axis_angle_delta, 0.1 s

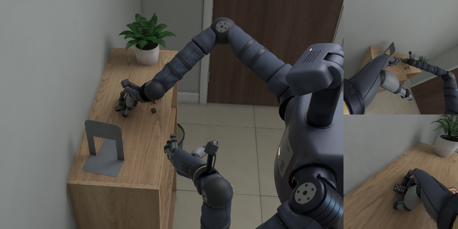R 686 -328 -2, 51 17 -85, 31 -95 0, 22, tips 17 21 106, 17 73 107, 6 43 74, -10 40 66, -22 39 60. L 396 88 262, -19 -95 -23, -98 17 11, 96, tips 15 12 123, 21 -106 124, 4 -106 125, -13 -107 122, -28 -104 102. Camera 376 990 1150, 6 -75 -66, -100 -9 0

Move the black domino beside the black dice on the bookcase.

right position: 0.0 0.0 0.0; gripper: 2.3; thumb: 0.0 0.0 0.0; index: 0.0 0.0 0.0; middle: 0.0 0.1 0.0; ring: 0.0 0.0 0.0; little: 0.0 0.0 0.0
left position: 0.0 0.0 0.0
